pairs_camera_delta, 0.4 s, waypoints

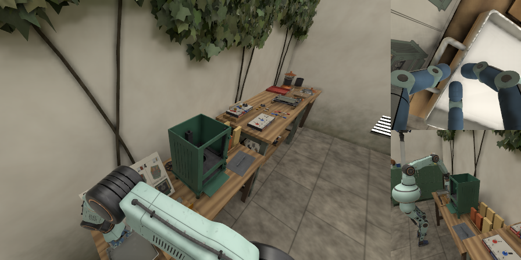R -357 528 742, 12 75 65, 70 40 -59, 16, tips 0 -16 146, 14 8 146, -14 8 146. Base. Head -45 34. Camera 897, 0 -83 -56

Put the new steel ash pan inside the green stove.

position x=-1 y=+16 z=+10 rotation rx=+0.1 ry=-0.1 rz=+0.1 grip=-13 thumb thumb_x=+0 thumb_y=+5 thumb_z=+0 index index_x=-7 index_y=-3 index_z=+0 middle middle_x=+7 middle_y=-3 middle_z=+0 | base forward=+0 left=+0 turn_left=+0.0 | head pan=+0.1 tilt=+0.0
